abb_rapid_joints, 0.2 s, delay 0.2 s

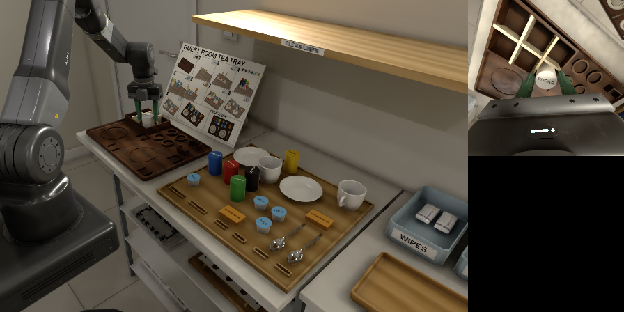R joints -34 49 79 0 54 0, 546 252 927, -2 -1 -100, 57 -83 0, 49. Torso joints 508. Base. Camera -119 -700 1459, 66 54 -52, 65 -76 4
MoveAbsJ [-34.2,48.8,78.6,-0.2,53.8,0.0], vmax, fine, tool0;
g_MoveTo 49.0;
Set_torso [507.9];
Set_base [0.0,0.0,0.0];

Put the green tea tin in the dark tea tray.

MoveAbsJ [-34.2,48.1,78.7,-0.2,54.3,-0.1], vmax, fine, tool0;
g_MoveTo 53.2;
Set_base [0.1,-0.1,0.0];
